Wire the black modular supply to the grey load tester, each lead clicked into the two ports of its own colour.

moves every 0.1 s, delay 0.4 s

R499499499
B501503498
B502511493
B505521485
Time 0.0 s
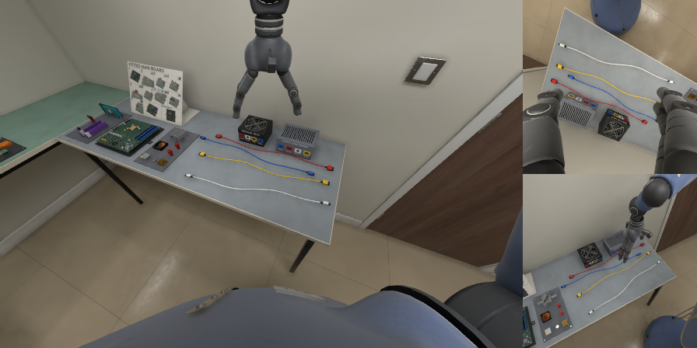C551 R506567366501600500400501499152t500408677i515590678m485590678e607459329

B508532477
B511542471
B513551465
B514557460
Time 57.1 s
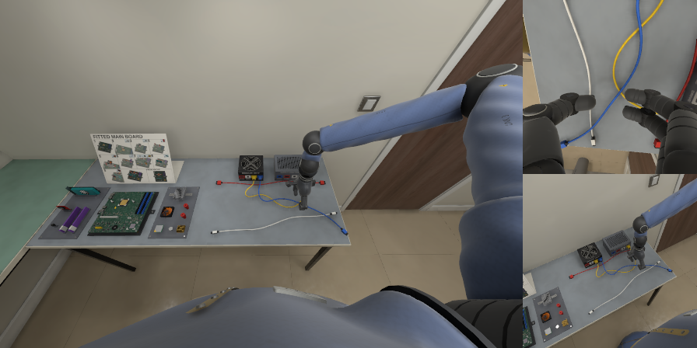C551 R550693365501600497497503600041t500467659i515531660m485531660e637548349

R500499498500500499500e500500500
Re498497501
R499497499
hold
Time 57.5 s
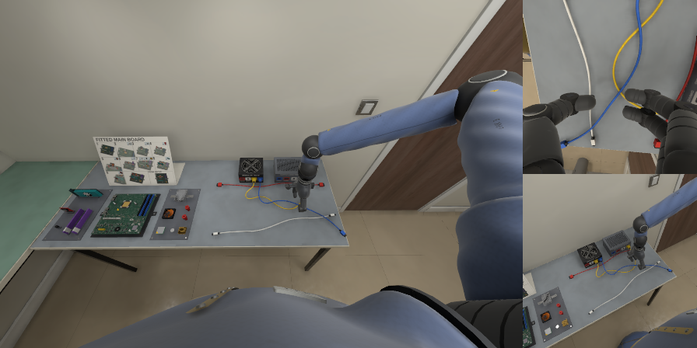C551 R549698365501600497497503600041t500467659i515531660m485531660e637551349

hold
hold
hold
R509499493501507500500e517513487
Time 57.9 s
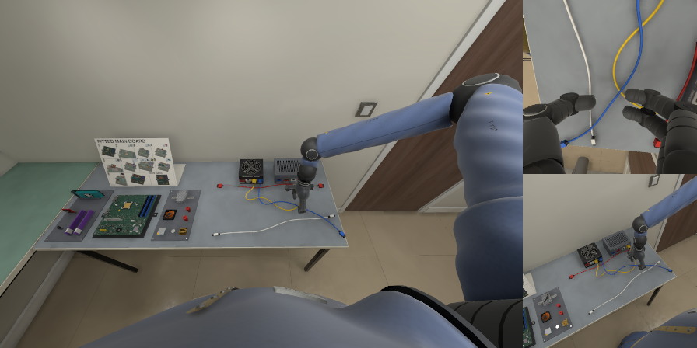C551 R550700364502600497497503600041t500467659i515531660m485531660e636553350

R519500488501515500500e534521475
R525500484501518501500e540527467
R523499486501517500500e536527468
R514500491500511500500e523520478
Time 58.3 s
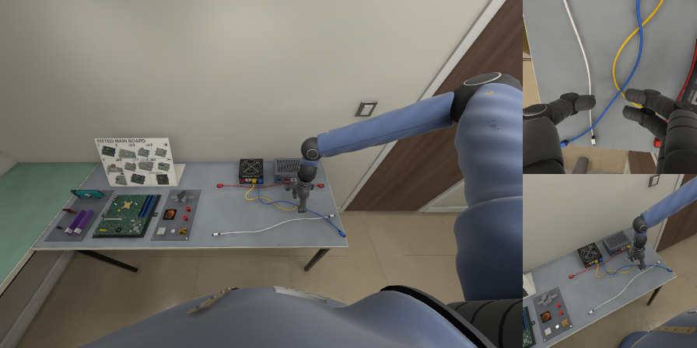C551 R551700364502600498500502600041t500467659i515531660m485531660e638554348

R503499497500504500500
hold
hold
hold
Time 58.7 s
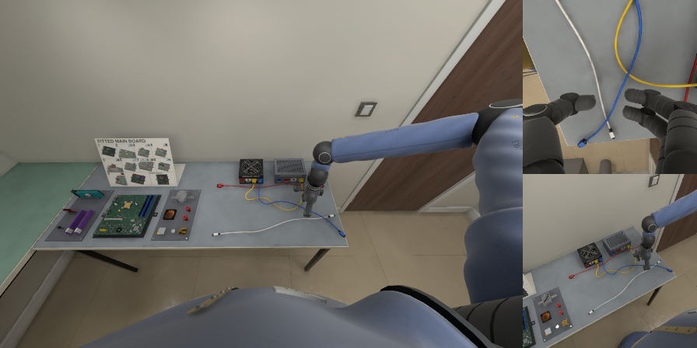C551 R560700359500600499522501598041t500467659i515531660m485531660e650563338

hold
R501498498
hold
hold
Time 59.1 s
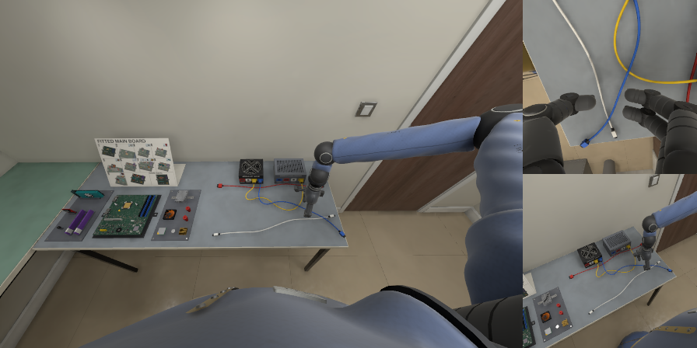C551 R560701359500600498523501597041t500467659i515531660m485531660e652564336

hold
R495499497500501500500e507522490
R494500495500503500500e514544479
R500500495500504500500e516552472
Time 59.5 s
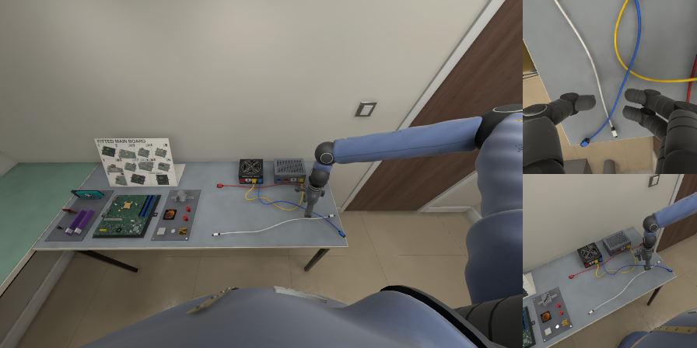C551 R560701359500600498523501597041t500467659i515531660m485531660e652564336

R507499497501504500500e516547469
R512499497501504499500e515542469
R508499497e510533476
R503499498500502500500e505524483
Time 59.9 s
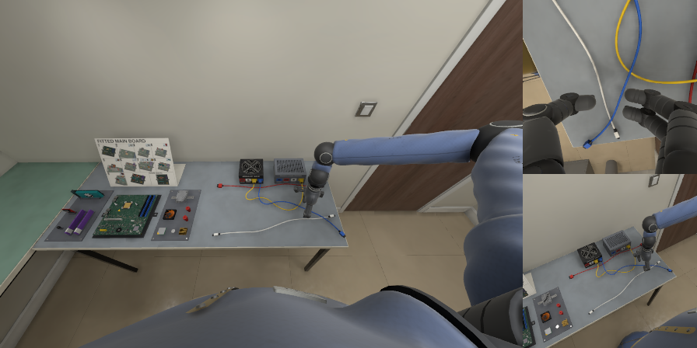C551 R559701358500600498526502597041t500467659i515531660m485531660e655573332

R501499498500502500500e503518487
R502499498e504517487
R502499498501501500500e504515487
R502499498e502510491
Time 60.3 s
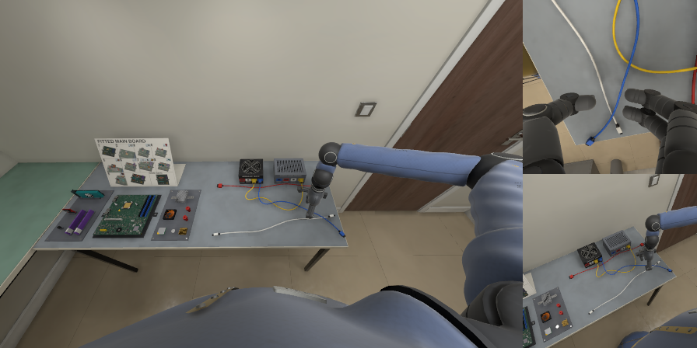C551 R563700357500600499530501595041t500467659i515531660m485531660e659590321

hold
hold
hold
hold
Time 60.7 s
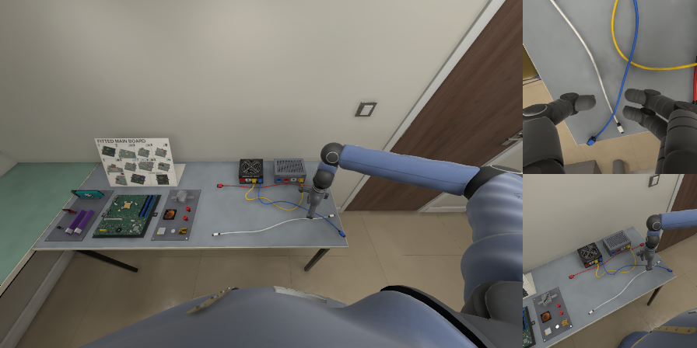C551 R564701357500600499532501595041t500467659i515531660m485531660e661597316

hold
R498498499
hold
hold
R500499499500501499500
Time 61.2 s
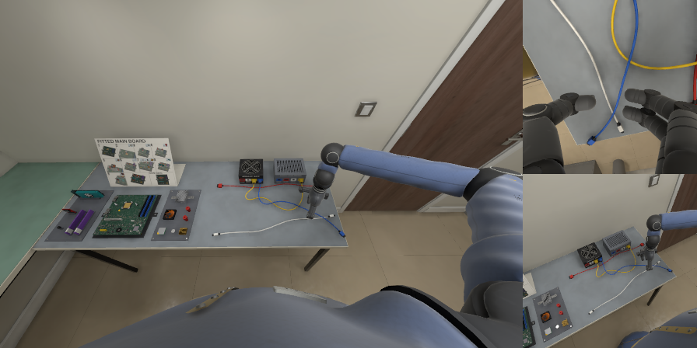C551 R564701357500600499532501595041t500467659i515531660m485531660e661598316

R505500496
R512501491500502500500e513491489
R524503484500503500500e523487478
R533505478501504500500e529487467
R540508473501505500500
R542509472500507500500
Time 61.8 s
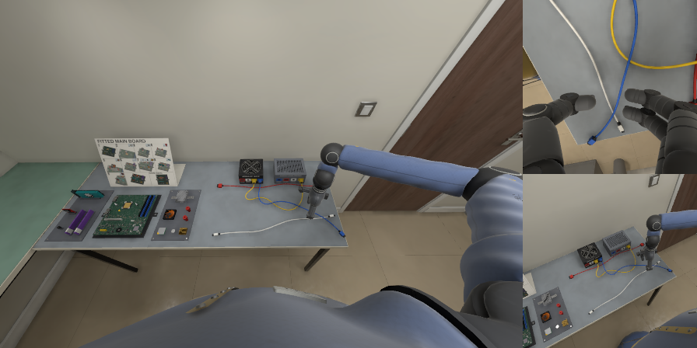C551 R565701357500600499533501594041t500467659i515531660m485531660e661598315

R540512472500510500500
R536514475500511500500
R528513480500510500500
R519511485500509500500
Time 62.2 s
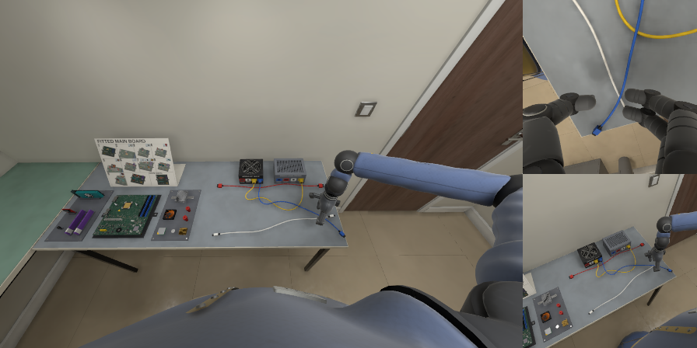C551 R578704348500600500538500592041t500467659i515531660m485531660e672593303

R514509488500508500500e509502477
R512508490500506500500e507509475
R511506491500505500500e505513474
R507503494e504509481
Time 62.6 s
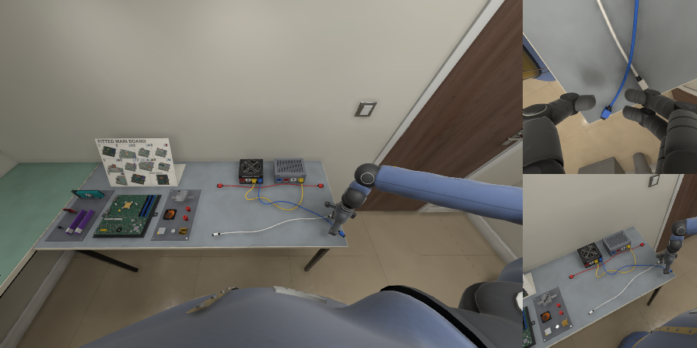C551 R593710339500600500551500586041t500467659i515531660m485531660e681589288

R502500497501501499500
hold
hold
R502502496t500503500i500498500m500498500
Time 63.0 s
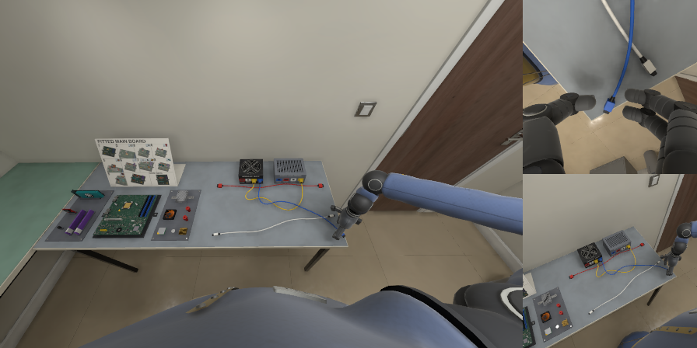C551 R599714335500600499559501580041t500467659i515531660m485531660e684593278

R505506493500501500500t500502500i500499500m500499500
R506511493t500505499i500497499m500497499
R505513494t500501500i500499500m500499500
R502511496t500503499i500497499m500497499
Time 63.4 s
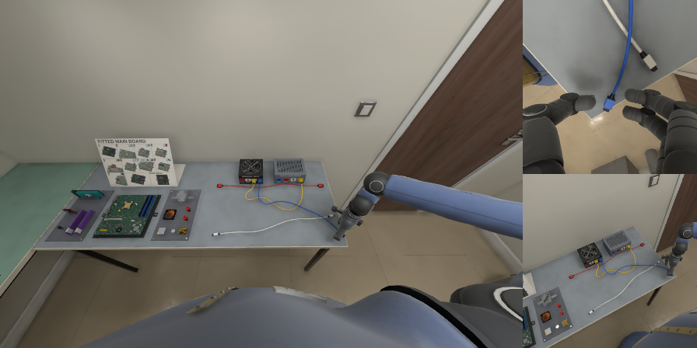C551 R600714334501600500560500580041t500467659i515531660m485531660e684594277

R500508498t500500501i500498501m500498501
Rt500501500i500498500m500498500
Rt500500501
Rt500503499i500497499m500497499
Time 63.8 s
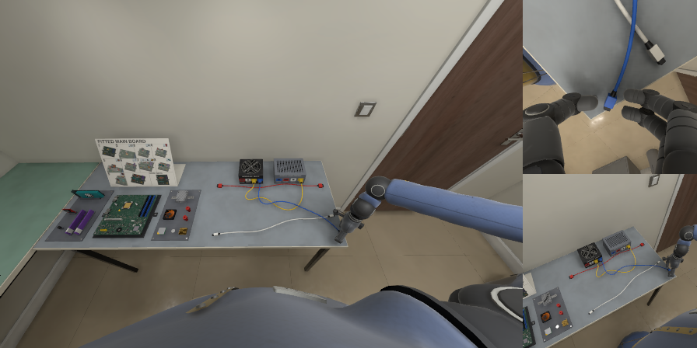C551 R602719332500600500561500579035t500471658i515529660m485529660e684594275

Rt500500501i500500501m500499500
R499499499t500503500i500497500m500497500
R499500499t500504500i500496500m500496500
R499501498i500495500
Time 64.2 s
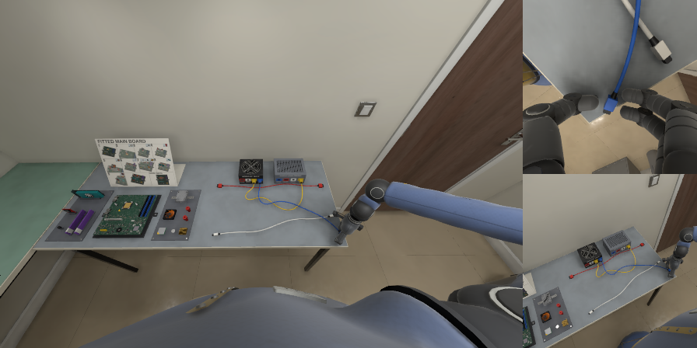C551 R602721332500600500561500579031t500473658i515526660m485526659e684595274

R499501498t500503500i500495500m500496500
R499500499500499500500t500503500i500495500m500496500
Ri500495500m500496501
R499498499t500503500i500495500m500496501
Rt500503500i500495500m500495500
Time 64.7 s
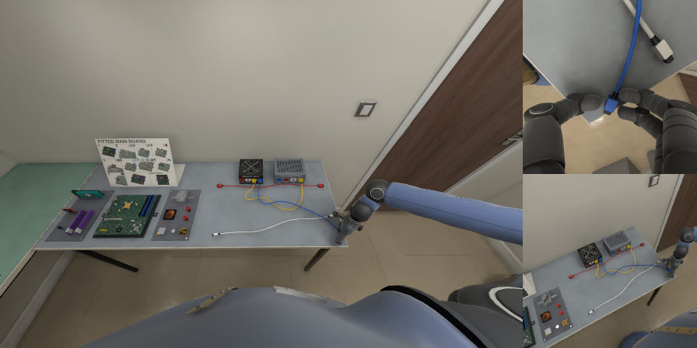C551 R602722331500600500561500579024t500476658i515522660m485523659e684595274

Rt500504500i500495500m500495500
Rt500504500i500495500m500495500
Rt500499500i500501500m500495500
Rt500502498i500497498m500498498
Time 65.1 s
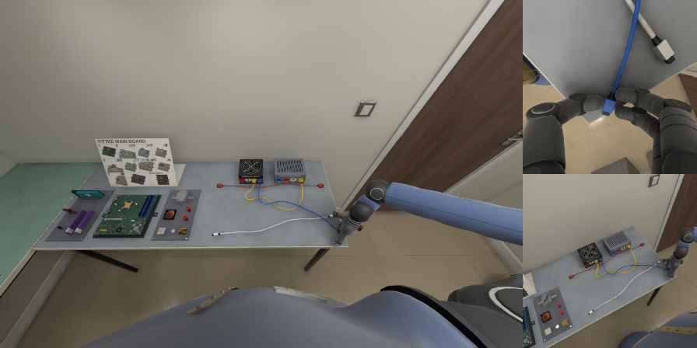C551 R602722331500600500560500580016t500479659i515517660m485518660e684595274

Rt500506496i500495497m500495497
Rt500509496i500492497m500494497
hold
R499497499
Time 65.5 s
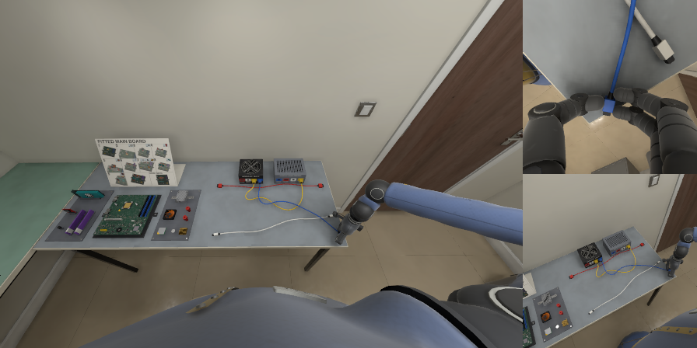C551 R602722331500600500560500580012t500480659i515515661m485514661e684595274

R499494499
R498490499500499500500t500508496
R495486498500497500500
R491483495500493500500
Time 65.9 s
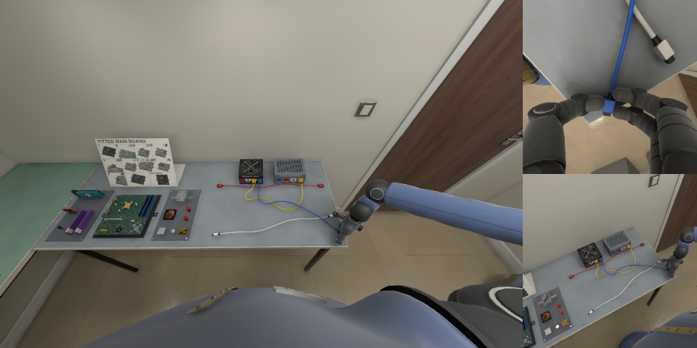C551 R602722331500600500560500580009t500482658i515513660m485514660e684595274

R488481493500489500500
R488484493500489500500
R491488494500492500500
R495493496500496500500
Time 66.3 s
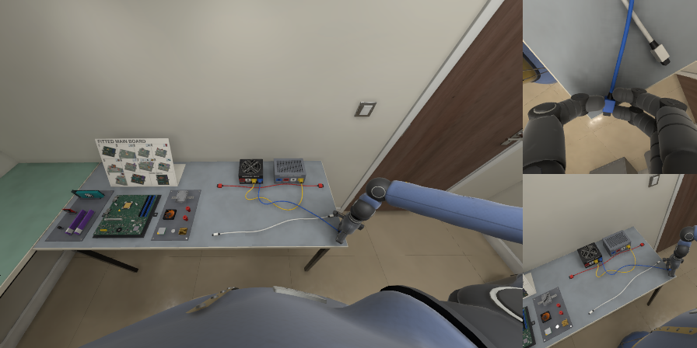C551 R601718331500600500558500582009t500482659i515513660m485514660e685594274

R498497499
hold
hold
R494496494500497500500
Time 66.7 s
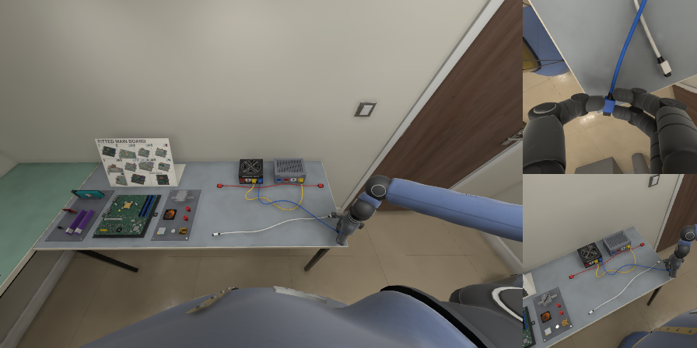C551 R597712329500600500546500589009t500482659i515513660m485514660e685593275

R487494488500495500500
R478490480500491500500
R470487473499488500500
R463485467499485500500
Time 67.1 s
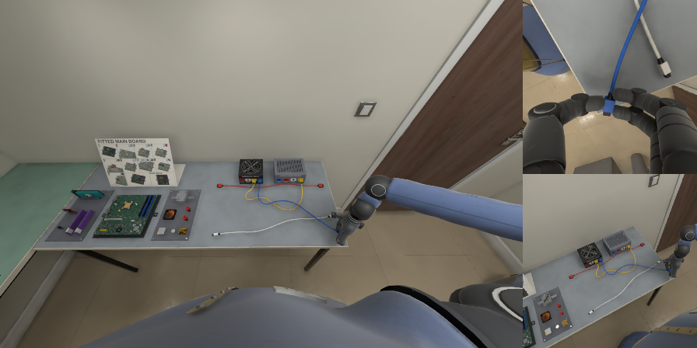C551 R597712329500600500545500589009t500482659i515513660m485514660e685593275

R460484465500484500500e489512517
R463486472500482500500e488506525
R470491484499481500500e487498532
R479499503499479500500e488491533
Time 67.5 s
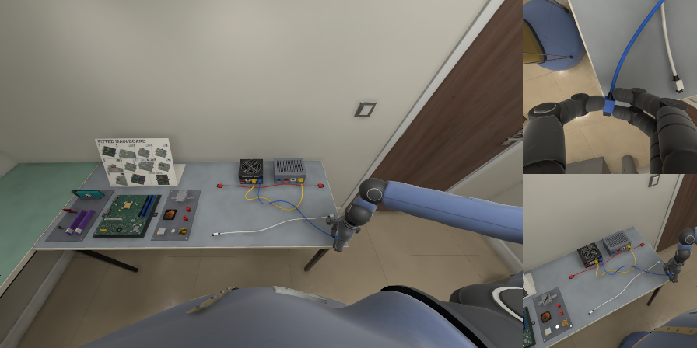C551 R587708320500600500532500595009t500482659i515513660m485514660e683595277

R489506521499478500500e491484530
R498512533499479500500e495479525
R504515539500482500500e497485516
R509518536500486500500e500495504
